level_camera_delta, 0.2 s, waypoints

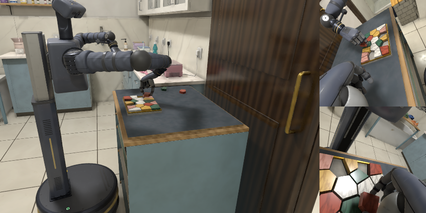R -74 411 1287, -1 100 1, -95 -2 31, 21, tips 15 19 124, 15 67 125, 7 44 64, -10 41 58, -21 39 52. L -296 310 1557, 0 100 0, -61 0 79, 40, tips 15 -9 125, 15 -85 126, 7 -44 74, -10 -41 66, -21 -39 60. Base. Camera 1334, 0 36 93, 100 -1 0

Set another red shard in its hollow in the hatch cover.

R447500497499488501485t501512498i502488497m500501498r499501499l500501500 L500500500500500500501t500501500i500500500m500500500r500500500l500500500 B500500500
